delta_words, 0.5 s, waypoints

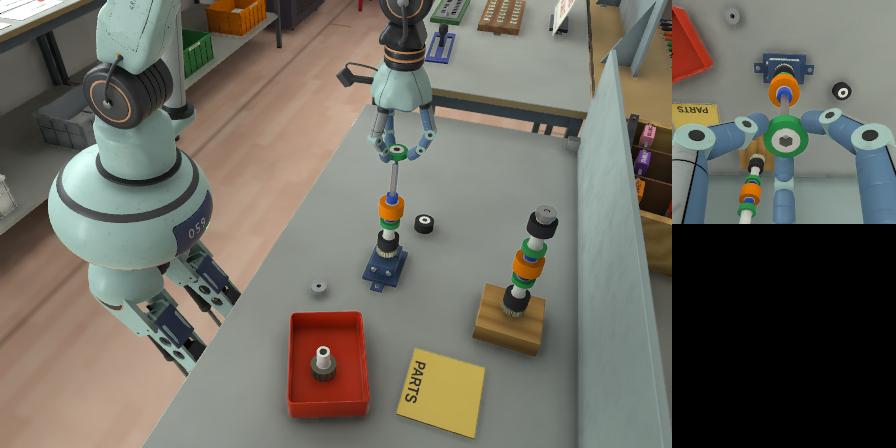R 104 467 741, 1 100 0, 74 -1 68, 33, tips 0 -23 147, 22 12 147, -23 13 146. Base. Camera 745, 1 65 76, 100 -1 0

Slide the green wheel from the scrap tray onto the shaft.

R down 12 close 15t500503499i495498498m505498498
